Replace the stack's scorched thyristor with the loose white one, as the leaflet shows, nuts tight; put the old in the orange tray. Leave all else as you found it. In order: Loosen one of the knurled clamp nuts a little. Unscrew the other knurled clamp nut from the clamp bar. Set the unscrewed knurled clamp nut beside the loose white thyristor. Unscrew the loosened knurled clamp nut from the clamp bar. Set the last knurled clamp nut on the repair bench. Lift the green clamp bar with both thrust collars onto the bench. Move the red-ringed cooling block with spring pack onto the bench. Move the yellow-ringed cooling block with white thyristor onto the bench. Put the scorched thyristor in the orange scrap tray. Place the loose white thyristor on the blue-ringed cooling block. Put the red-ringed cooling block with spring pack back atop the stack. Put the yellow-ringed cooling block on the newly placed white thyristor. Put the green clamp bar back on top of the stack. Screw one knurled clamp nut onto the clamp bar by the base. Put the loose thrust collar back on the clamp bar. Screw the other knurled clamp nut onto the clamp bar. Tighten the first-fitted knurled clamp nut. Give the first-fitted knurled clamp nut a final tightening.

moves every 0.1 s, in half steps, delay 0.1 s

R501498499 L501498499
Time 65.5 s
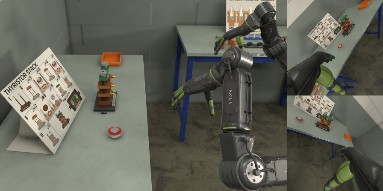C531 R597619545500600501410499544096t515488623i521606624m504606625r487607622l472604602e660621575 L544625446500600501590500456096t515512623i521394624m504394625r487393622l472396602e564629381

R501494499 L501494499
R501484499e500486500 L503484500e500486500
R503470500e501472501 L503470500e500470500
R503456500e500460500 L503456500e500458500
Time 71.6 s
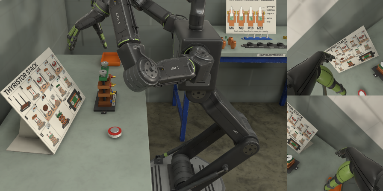C531 R455586610500600501400500498096t515488623i521606624m504606625r487607622l472604602e498588664 L453592497500600501600500502096t515512623i521394624m504394625r487393622l472396602e501596448

hold
R502510487500504500500t500505501i500495501m500494500r500494500l500496502e501496499 L504516493500506500500t500495501i500505501m500506500r500506500l500504502e515506483
R502526470500508500500t500512501i500488501m500488500r500488500l500491505e503488497 L506538486497512500500t500489501i500512501m500512500r500512500l500509505e533514465
R503542451503512500500i500486501m500488500r500488500l500492504e503478492 L509564475496520501500t500489501i500514501m500512500r500512500l500508504e553524449
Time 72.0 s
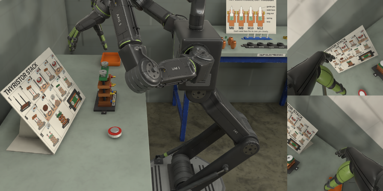C531 R455588608500600501400500500096t515491624i521602625m504603625r488603622l472602604e499588664 L453594496500600500600500499096t515509624i521398625m504397625r488397622l472398604e502597447

R504554435503516500500t500513500i500489500m500488500r500488500l501494503e500468483 L512580466496526501500t500487500i500512500m500512500r500512500l501506503e562540443
R504562427501520499500t500512500i500489500m500488500r500488500l501492503e496462473 L514590462497528500500t500488500i500511500m500512500r500512500l501508503e566552448
R503566425501520499500t500513500i500489500m500488500r500488500l501492502e494456462 L514594462497530500500t500488500i500511500m500512500r500512500l500508502
R502566426503520500500t500512500i500489500m500488500r500488500l500490502e490454452 L512594463496530501500t500488500i500511500m500512500r500512500l500510502
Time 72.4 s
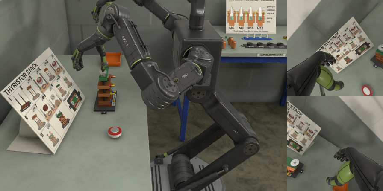C531 R456602592501600503401500514060t515509624i521584626m504585625r488585622l473590609e498579658 L455615488499600497597500477060t515491624i521416626m504415625r488415622l473410609e518608433

R502566429501520501500t500506500i500499500m500499500r500495500l500492500e479464440 L511586468496528501500t500494500i500502500m500501500r500505500l500508500
R502566429500520500500t501519497i500492499m500496499r500496500l500492500e473470431 L509568475496522501500t501481497i500508499m500504499r500505500l500508500
R502566429501520499500t500501500i500498500m500499500r500498500l500495500e469480424 L509546483497516500500t500498500i500502500m500503500r500502500l500504500e534520487
R503566431503520500500t501515497i500488498m500492499e464494419 L506524494t501489498i500509499m500506499l500502500
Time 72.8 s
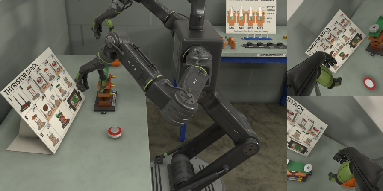C531 R456615578501600504404500527041t515523623i521577625m504580625r488578622l473580609e494573648 L456629482497600494593500462041t516478623i521424625m504420625r488422622l472420609e528613429

R503562436501518501500t499493501i500501500m500497500 L503506500500502500500t499506501i500499500m500502500l500501500
R503548451500514500500i500502500m500499500
R502534465500510500500e487498452
R503516483500506500500e498492472
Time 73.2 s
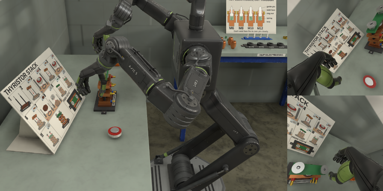C531 R456628565502600505408500539043t515518624i521576625m504576625r488577622l473579609e487573630 L457631482497600494592500460042t515482624i521424625m504424625r488423622l472421609e530614428

Lt500501500
hold
hold
hold
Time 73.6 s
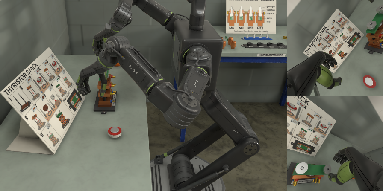C531 R456629564502600505408500540044t514517624i521576625m504576625r488577622l473579609e487572628 L457631482497600494592500460043t515482624i521424625m504424625r488423622l472421609e530614428

hold
R503496503
L503496503
hold
hold
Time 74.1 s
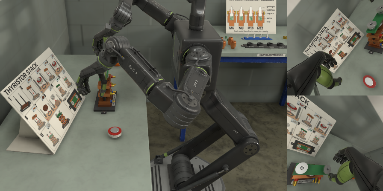C531 R456628564502600505408500540044t514517624i521576625m504576625r488577622l473579609e487572629 L457631482497600494592500461043t515482624i521424625m504424625r488423622l472421609e530614428

hold
R507518502
R510540502
R507550502
R504546502
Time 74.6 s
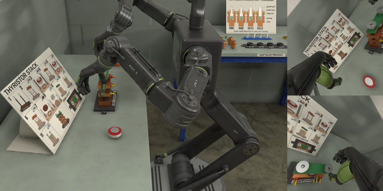C531 R457634564502600505408500540044t514517624i521576625m504576625r488577622l473579609e485575628 L457631482497600494592500460043t515482624i521424625m504424625r488423622l472421609e530614428

R503528500
hold
R503498503
hold
